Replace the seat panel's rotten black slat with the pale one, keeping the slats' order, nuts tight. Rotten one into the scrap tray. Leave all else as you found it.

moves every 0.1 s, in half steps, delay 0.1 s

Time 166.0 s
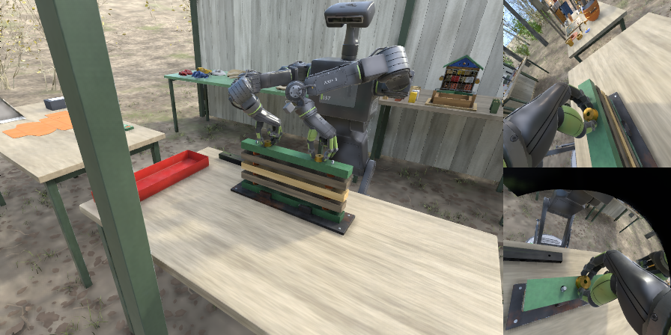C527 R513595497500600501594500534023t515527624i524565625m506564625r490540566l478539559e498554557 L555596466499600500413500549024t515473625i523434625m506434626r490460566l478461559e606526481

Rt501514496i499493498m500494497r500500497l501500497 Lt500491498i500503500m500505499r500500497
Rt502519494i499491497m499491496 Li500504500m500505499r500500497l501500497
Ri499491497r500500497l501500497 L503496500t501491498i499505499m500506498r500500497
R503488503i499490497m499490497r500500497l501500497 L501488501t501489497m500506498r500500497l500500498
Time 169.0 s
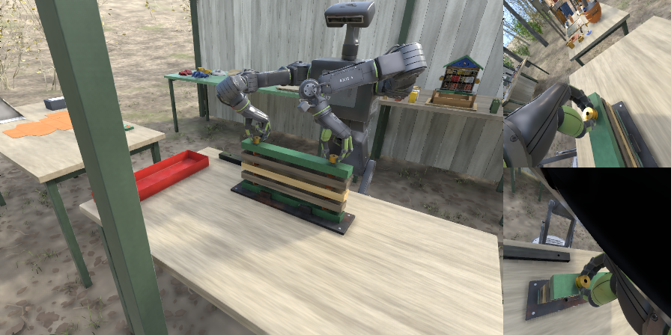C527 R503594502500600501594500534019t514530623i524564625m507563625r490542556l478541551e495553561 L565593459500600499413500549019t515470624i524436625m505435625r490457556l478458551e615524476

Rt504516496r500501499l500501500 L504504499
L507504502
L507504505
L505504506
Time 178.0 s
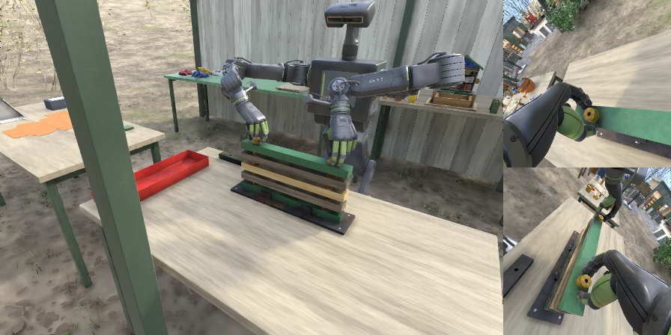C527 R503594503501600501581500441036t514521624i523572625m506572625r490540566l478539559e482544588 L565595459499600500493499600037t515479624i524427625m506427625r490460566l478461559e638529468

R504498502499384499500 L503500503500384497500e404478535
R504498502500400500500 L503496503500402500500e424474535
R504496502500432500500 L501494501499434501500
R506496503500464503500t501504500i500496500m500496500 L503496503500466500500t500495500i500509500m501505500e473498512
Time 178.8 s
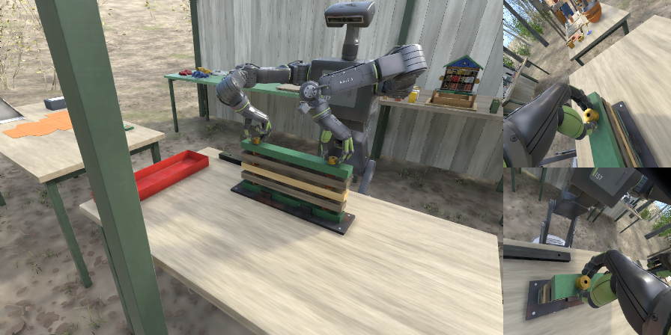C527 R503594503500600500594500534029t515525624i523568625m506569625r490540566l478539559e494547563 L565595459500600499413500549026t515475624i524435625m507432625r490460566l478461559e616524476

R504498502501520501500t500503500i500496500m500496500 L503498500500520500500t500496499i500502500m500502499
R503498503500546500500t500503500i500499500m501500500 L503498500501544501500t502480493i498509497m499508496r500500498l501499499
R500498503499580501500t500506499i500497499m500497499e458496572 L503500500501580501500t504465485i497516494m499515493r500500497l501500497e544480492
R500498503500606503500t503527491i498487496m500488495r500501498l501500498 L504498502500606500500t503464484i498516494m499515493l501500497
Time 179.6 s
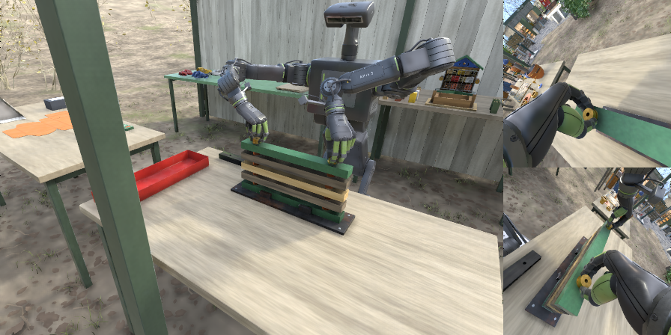C527 R503594503500600501580501440018t511532623i525564625m508566625r490540563l479539557e482544588 L565595459500600500494500600018t518470624i524438625m506436625r490460562l479461556e636520472

R501498504500586500500t513527489i496485495m494482493l500500498 L507500499501586501500t497479492i498509497m499510496l500500498
R501498504500574500500t514520493i496489496m495486494r500500497l500500498e506448521 L507500499499574501500t496484495i498506498m500507497r500499497l500499498e568520494
R501500501501570501500t513513496i498491497m500491496l500501498 L507500499500568500500t495489497i499504499m500505498l500499498
R504500502503568503500t509509498i498493498m501494498r500501497l500501498 L509500497501568501500t495490497r500499498
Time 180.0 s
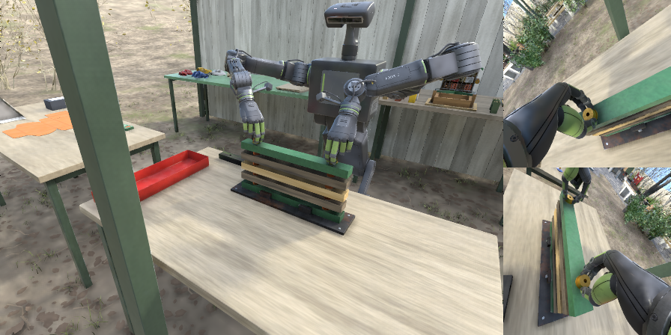C527 R503594503501600500528499404017t512532623i524564625m505563625r491540560l479539555e482534599 L565595460500600500555500583018t518470624i523438625m506436625r490460559l479460553e652523470

R506498503501568501500t505506499i499494499m500496499l500501498e509480486 L507500496501568501500t496489497i499505499m500506498r500499498l500499499
R507498502500568503500i499493498m500497499l500501498e501508483 L507500496500566500500t497485495i499507498m500508497l500499499
R506500500500568503500t503510497i499491497m500496498r499501499 L507500496500566500500t497482494i499509497m500510497r500499499l500499499
R506500500501568501500t503510497r499501499l500501499 L504500496500568500500r499498499e517548489
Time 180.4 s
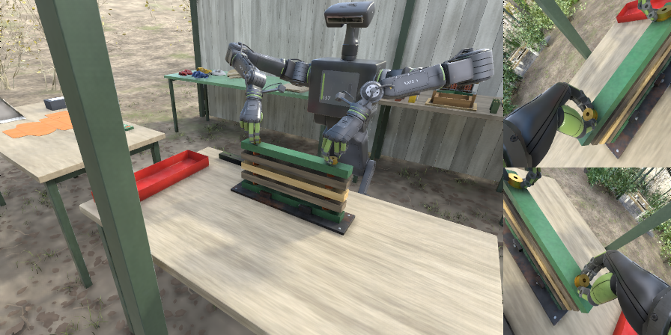C527 R503594504501600500478500403019t517529624i524565626m506562625r491541557l479541552e483530598 L565595460500600500589500546019t516470624i523437625m506435625r490459557l478459551e662527470

R507498499501570501500t503512497 L506500495501568501500t498481494i499510497m500511496
R506498497500570503500t503516495i498489497m500494498r500501499 L506500495501570501500
R506498497500574503500t504522492i497487496m500492496 L506500495500574500500
R506498497501580501500r500501499 L506500495500580500500t497483494i498508497
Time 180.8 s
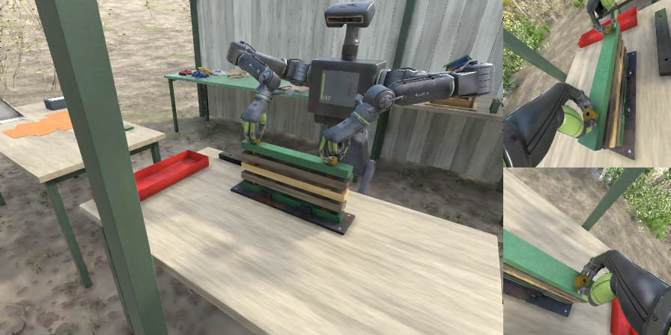C527 R503594504501600500432500426019t515529624i524564625m506562624r490542556l478542551e486527588 L565595460500600500600500496018t516470624i524438625m506435625r490457556l478458551e664537468

R506498497501586501500t505522493i498487496m500491497e538490421 L503500494501586499500t497485495i498508498m500509497
R504498496501598501500 L503500494501598499500t497486496
R504498496501610501500e551504411 L503500494500610500500m500510497
R504498496501614501500t506518494i498490497m500493497e554508417 L502502496500616500500t497487496i498508497m500509497e384512499
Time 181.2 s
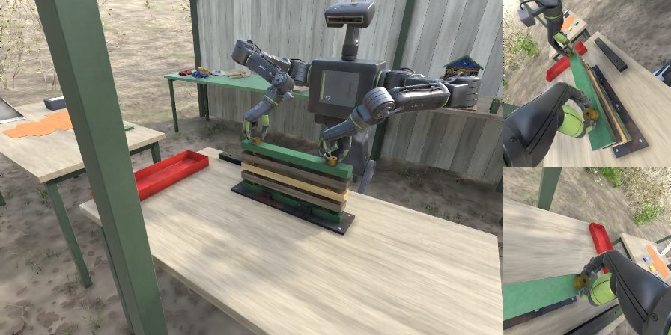C527 R504594504501600500401501484018t515529624i524563625m506562625r490543556l478542551e493526572 L565595459501600500577500436019t515469624i524437625m507434625r490457556l478458551e652545465

R504498496500612503500t506515496i498491498m500494498e557504426 L500502497500614500500t497489497i499507498m499508498
R503498494500588503500t506513497i498492498m500495498 L500500497501588499500t498491497i499506498m499507498
R502498496500554500500t505510497i499493498m500496498 L501500499500554497500t498492498i499505499m500506499
R500498497500526500500t502504499i500497499m500498499 L500500500499526499500t499497499i499502499m500503499
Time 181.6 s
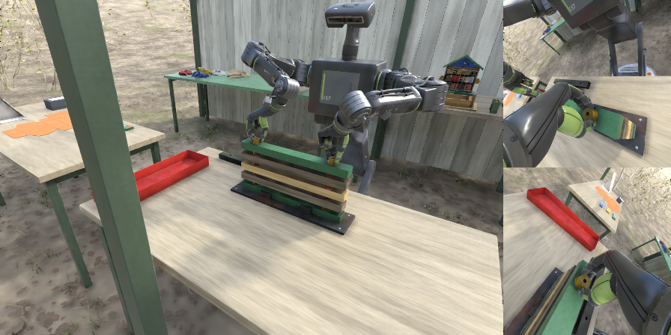C527 R504594503500600500418500557019t514530624i524564626m506563625r490543556l478542551e503527557 L565595459500600501509501400019t514470624i524437625m506434625r490457556l478458551e630547466

R500498497499510501500t500499500i500500499m500500499 Lt500501500i500499500m501499500
Rt500497500i500502500m500502500 Lt500503500i500497500m500497500
Rt500495500i500504500m500504500 Lt500505500i500496500m500495500
R500498500500488500500t501492500i500507500m500509500r500500503l501498502 L501500501500490500500t500508500i499492500m500493500r500502504l500501503
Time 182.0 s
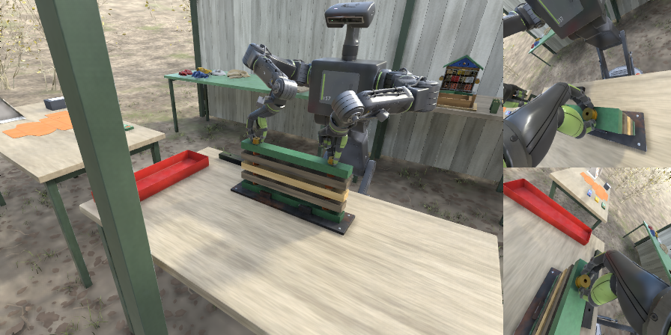C527 R504594503500600500426500567022t514528624i524566625m506565625r490543556l478542551e504528556 L565595459500600500498500400022t514471624i524435625m507432626r490457556l478458551e627547467

R501498501500472500500t501494500m500509500r500499504l501497503e497484511 L501498501500474500500i499492499m500493499r500501504
R501496504500442500500t501497500i500503500m500506500r500498507l500498505 L503498503500442500500t501504500i499493500m500498500r500502507l501502506e556496489
R500496506499408499500m500501500l500499504 L504496504497408500500i500498500m500502500l501501504
R500498506499390499500r500500504 L504496504499388499500i500501500r500500503l500500503e613492493
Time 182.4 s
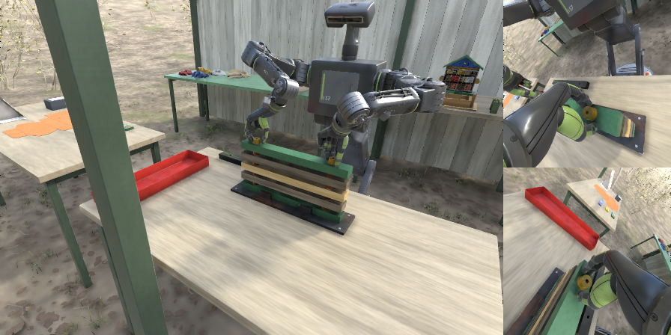C527 R504595502500600500412500548037t515521624i524573625m506574625r490541560l479539554e503525559 L565595458501600500520500402038t514478624i523427625m507425625r490459560l478460554e633546466

R500496503500386500500m500498500r500500502l501500502 L501496504501382501500r500500502l500500502
R498498504500392500500r500500502e455498580 L501498504500390503500r500500502e595480508
R497498503499402499500l500500502 L500498503499400501500
R496498504499410499500r500500502l500500502e460514578 L498498504501408501500r500500502l501500501e550456516
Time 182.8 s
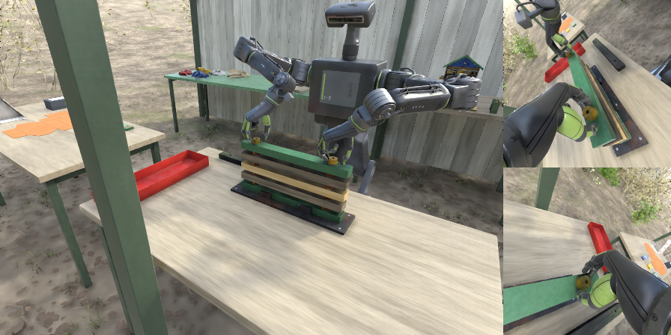C527 R504594503500600500406500467036t515521624i524572625m506572625r490541564l479539558e493522575 L566595459501600500586499449036t515479624i523427625m507428625r490459564l478460558e656543465

R497498503499422499500 L498496504501420501500
R497500503500430500500 L500496503500430500500
R499500501500432500500e484510548 L500498503500432500500
R499498501500434497500 L500498503500432500500r500501500e493478504
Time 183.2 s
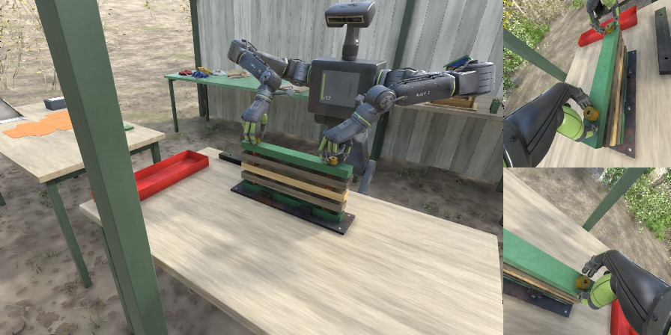C527 R504594503500600500443500418036t515521624i524572625m506572625r490541566l479539559e486526590 L566595459501600500600499509036t515479624i523427625m507428625r490459566l479460559e664534468

R500498503500432497500 L501498504500432500500e489502497
R500500503500432500500 L501498501500430500500
R501498501500432500500 L500498500499430501500
R501498501499432499500 L499496501499432501500
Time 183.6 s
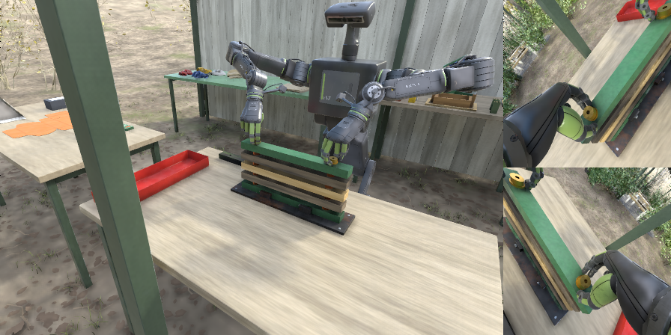C527 R504594503501600501490501400036t515521624i524572625m506572625r490541566l479539559e483529598 L566595459501600501582499557036t515479624i523427625m507428625r490460566l479460559e662531469

R501498501499430499500e487554498 L499498501500432500500
R500498503499430499500 L499498501500430500500
R501498504499422499500 L500498503500424500500
R503498503500412500500 L501498501500416500500
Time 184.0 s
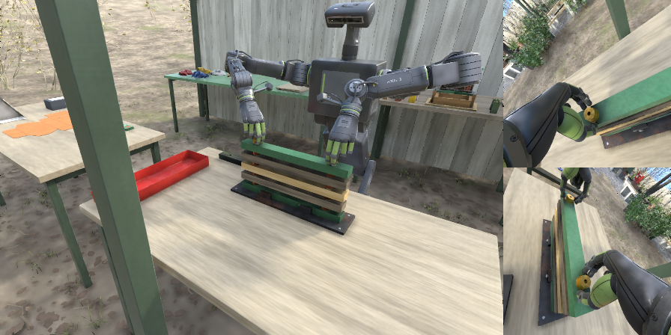C527 R503594503501600501540500408036t515521624i524572625m506572625r490541566l479539559e481539597 L565595459500600500543500590036t515479624i523427625m507428625r490460566l479460559e651528468

R503498500500404500500e512528431 L501498501500406500500e408490509
R504498499499394499500 L501500501501394499500
R504498499499388499500 L501498501501388499500e402506518
R504500502499386499500 L501500501500386500500e408494528
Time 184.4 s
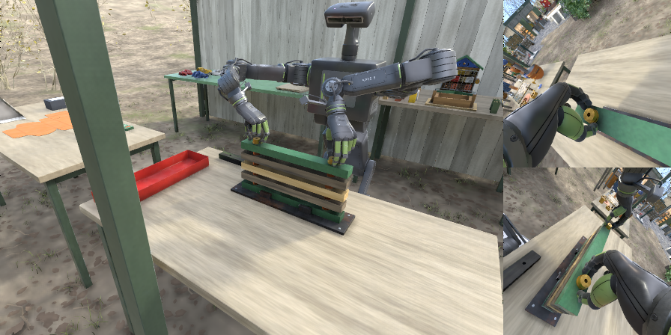C527 R503594503500600501590500457036t515521624i524572625m506572625r490541566l479539559e483546583 L565595459499600500474500597036t515479624i523427625m507428625r490460566l479460559e632527470

R504496502499398499500 L501498501500400500500e422486531
R506496503500430500500 L503496503500430500500e448488524
R504496504500460503500t500509500i500495500m500495500 L503496503500460500500t500496500i500508500m500505500e471492516
R501498504500482503500 L503496503500484500500i500509500
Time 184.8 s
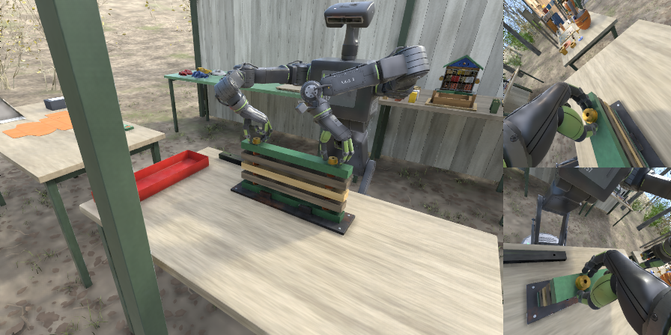C527 R503594503501600500596499527036t515521624i524572625m506572625r490541566l479539559e493547564 L565595459500600500417500555036t515479624i523427625m507428625r490460566l479460559e617525475

Rt500504500i500494500m500495500 L501498501t500496500i500504500m500505500
Rt500498500i500495500m500495500 Lt500496500i500503500m500505500
Rt501509498i499495499m500496499r500500499
Rt503529489i498486495m500487494r500500497l500501498 Lt500496500
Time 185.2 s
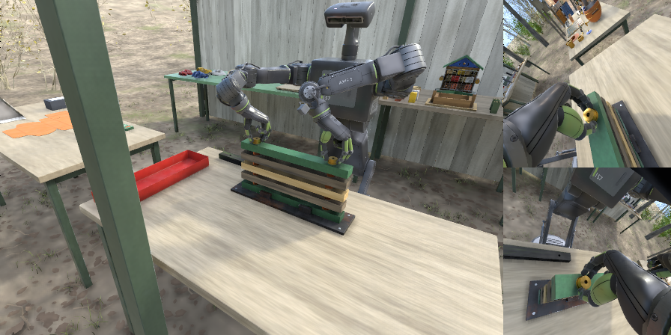C527 R503594503500600500594500535024t515527624i524566626m506566625r490541566l479539559e494547563 L565595459500600500413500549025t515474624i523434625m507434625r490460566l479460559e615524476

Rt506546477i497478491m499479489l501500497 Lt500496499m500503499
R501498501500506500500t507546475i497477490m499478488r500500497l501500497 L501498501500506500500t502477493i499510497m499511495r500499498l500500499
R504498502500518500500t506543477i496479492r500500497l501501498 L501498501500518500500t504463484i498518494m499519491r500500497l500500497
R504498502500542503500t506539480i496483493m500480490r500500497l501501498 L503498500499542501500t504462482i497519493m499520490
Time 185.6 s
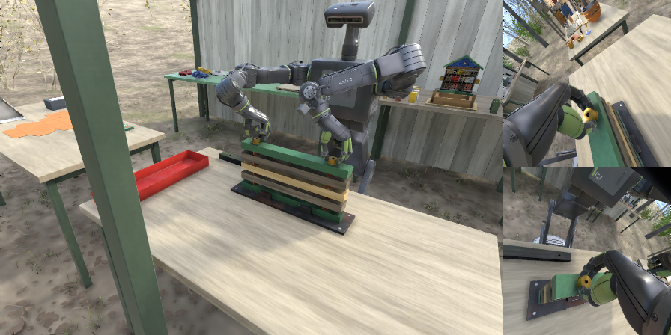C527 R503594503500600501594500533017t515531623i525561624m505565625r490541563l479539557e494547563 L565595459500600500414500551021t515472624i524436625m506435625r490460566l479460559e615524476

R504498502500578503500t504532486i496487496m500483493r500500497l500500498e461496566 L504498502499576501500t503467486i497516494m499520491r500500497l501499498e544478492
R503498500500604503500t503524491i497490497m501487495r500500497l500500498 L504498502501602501500t502475491i498511496m499515494r500500497l501499498
R501498501501614501500t502517495i497494498m501491497l500500498e457488603 L506500500501614501500t501479493i498509497m499512495l501499498e583484483
R501500501501614501500t501508498i498497499m501494498r500501497l500501498 L506500500501614501500t500482494i499507498m500511496r500500497l500500498
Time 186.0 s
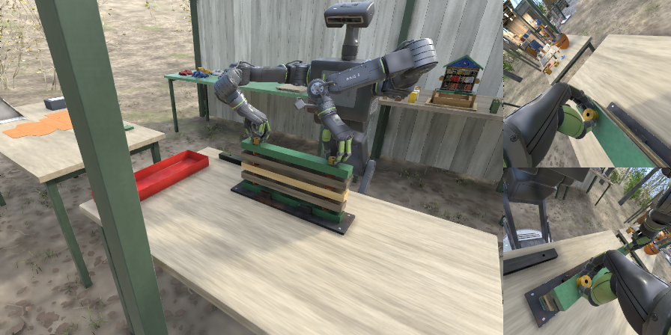C527 R503594503500600501598500481018t515531624i525562625m505566625r490541560l479540554e486547577 L565595459500600500451500587019t516471624i524438625m506436625r490460562l479460556e625520474

R500500500500606503500t501507498i499498499m501495498l500501498 L506500500500604500500t499485495i499505498m500509497l500500498
R500500500500598503500t501506498i499498499m501496498l500501498e492456562 L506500500500596500500t498487497i499505499m500508498r500499497l500500498e591512486
R500500500501586501500t501509498i499496499m500493498r499501499 L506500500501586501500t497489497m500507498l500499498
R500500500501574501500t502516496i498492498m500490497e508446520 L506500500501574501500t497488497r500499498l500499498
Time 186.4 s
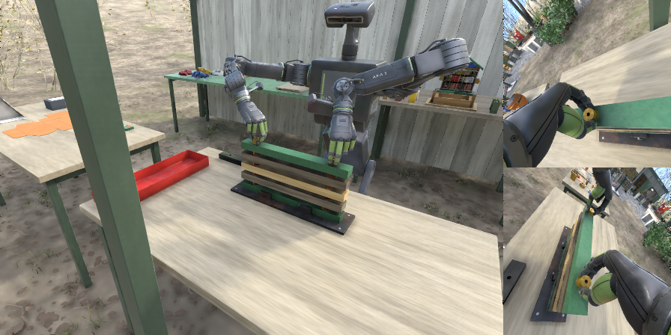C527 R504594503500600500555500416020t515530624i524564625m506566625r490542557l478541552e481540595 L565595459500600500529500596020t517471624i524437625m506436625r490460559l478459553e644520471

R497500500500570503500t503526491i498487496m500486495 L506502500500568500500t497490497i499505498r500499498
R499500501500568503500t503529488i498487495m500485494r500501500 L506502500501566499500t497492498m500506498e548518499
R499500501501568501500t502526490i498488496m499487495e506482492 L504502499503564500500t497494498i499504499r500499499
R499500501501570501500t502523492i498490497m499489496r500501499l500501500e498512486 L504502499503566500500t498491498i498506499m500508497r500498499
